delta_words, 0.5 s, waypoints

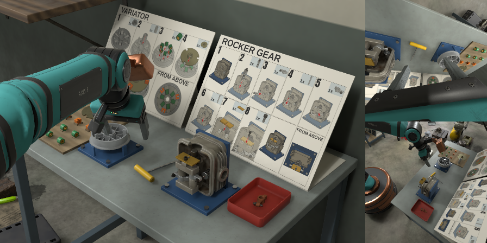R -133 605 1021, 9 91 41, -98 0 21, 86. Camera 756, 0 49 87, 100 0 0

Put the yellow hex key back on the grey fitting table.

done
